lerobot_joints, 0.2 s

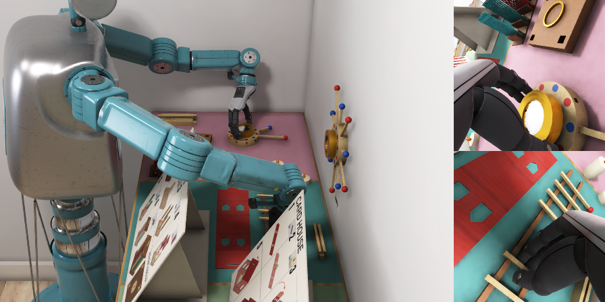R joints 94 65 -114 75 119 -55 -76, 469 -444 19, -8 -27 -96, 28 92 -28, 11, tips 15 34 124, 21 59 125, 4 60 125. L joints 69 6 -36 36 72 -98 -124, 568 102 40, 18 -18 -97, 72 69 1, 74, tips 15 -2 125, 22 -91 125, 4 -91 125. Torso joints 287. Base. Camera -50 -1600 1067, 27 81 -52, 95 -31 1
{"right_j1.pos": 93.9, "right_j2.pos": 65.1, "right_j3.pos": -114.2, "right_j4.pos": 75.3, "right_j5.pos": 118.7, "right_j6.pos": -55.0, "right_j7.pos": -75.9, "right_grip.pos": 11, "right_thumb_x.pos": 14.9, "right_thumb_y.pos": 33.8, "right_thumb_z.pos": 124.1, "right_index_x.pos": 20.7, "right_index_y.pos": 59.1, "right_index_z.pos": 125.5, "right_middle_x.pos": 4.1, "right_middle_y.pos": 59.7, "right_middle_z.pos": 125.0, "left_j1.pos": 68.6, "left_j2.pos": 6.0, "left_j3.pos": -35.8, "left_j4.pos": 36.1, "left_j5.pos": 72.0, "left_j6.pos": -97.7, "left_j7.pos": -123.6, "left_grip.pos": 77, "left_thumb_x.pos": 15.5, "left_thumb_y.pos": -2.0, "left_thumb_z.pos": 124.5, "left_index_x.pos": 21.5, "left_index_y.pos": -91.0, "left_index_z.pos": 125.3, "left_middle_x.pos": 3.8, "left_middle_y.pos": -91.3, "left_middle_z.pos": 125.4, "t1.pos": 286.8, "forward.pos": 0.0, "left.pos": 0.0, "turn_left.pos": 0.0}

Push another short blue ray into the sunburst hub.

{"right_j1.pos": 93.8, "right_j2.pos": 65.0, "right_j3.pos": -114.2, "right_j4.pos": 75.2, "right_j5.pos": 118.6, "right_j6.pos": -55.0, "right_j7.pos": -75.8, "right_grip.pos": 1, "right_thumb_x.pos": 14.9, "right_thumb_y.pos": 38.6, "right_thumb_z.pos": 124.1, "right_index_x.pos": 20.7, "right_index_y.pos": 53.8, "right_index_z.pos": 125.6, "right_middle_x.pos": 4.1, "right_middle_y.pos": 55.2, "right_middle_z.pos": 125.1, "left_j1.pos": 69.9, "left_j2.pos": 5.1, "left_j3.pos": -35.9, "left_j4.pos": 32.5, "left_j5.pos": 72.0, "left_j6.pos": -97.7, "left_j7.pos": -125.2, "left_grip.pos": 67, "left_thumb_x.pos": 14.6, "left_thumb_y.pos": -6.9, "left_thumb_z.pos": 124.5, "left_index_x.pos": 21.5, "left_index_y.pos": -86.6, "left_index_z.pos": 125.4, "left_middle_x.pos": 3.8, "left_middle_y.pos": -86.8, "left_middle_z.pos": 125.4, "t1.pos": 286.8, "forward.pos": -0.1, "left.pos": 0.1, "turn_left.pos": 0.0}
